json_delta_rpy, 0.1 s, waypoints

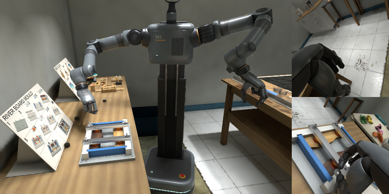R 506 -371 110, -1 1 -100, 72 69 0, 4, tips 17 31 108, 25 58 109, 6 45 65, -13 42 58. L 461 418 216, 1 0 -100, -36 -93 0, 39, tips 17 -19 124, 26 -75 125, 6 -74 125, -13 -40 66. Base. Camera 1429 137 590, -91 -20 -36, -21 98 -2

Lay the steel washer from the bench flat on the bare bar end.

{"right": {"position": {"x": 34.7, "y": 4.1, "z": -2.2}, "rotation": {"roll": -0.1, "pitch": -0.4, "yaw": -10.9}, "grip": 0.00, "thumb": {"thumb_x": 0.4, "thumb_y": 4.3, "thumb_z": -2.3}, "index": {"index_x": 0.1, "index_y": -4.4, "index_z": -2.1}, "middle": {"middle_x": 0.0, "middle_y": 0.1, "middle_z": 0.0}, "ring": {"ring_x": 0.2, "ring_y": -0.4, "ring_z": 0.3}}, "left": {"position": {"x": 0.6, "y": 0.4, "z": 0.0}, "thumb": {"thumb_x": 0.4, "thumb_y": 1.7, "thumb_z": -0.3}, "index": {"index_x": 0.2, "index_y": -0.7, "index_z": 0.0}, "middle": {"middle_x": 0.0, "middle_y": -0.2, "middle_z": 0.0}, "ring": {"ring_x": -0.1, "ring_y": 0.0, "ring_z": 0.1}}, "base": {"forward": 0.0, "left": -0.1, "turn_left": 0.0}}
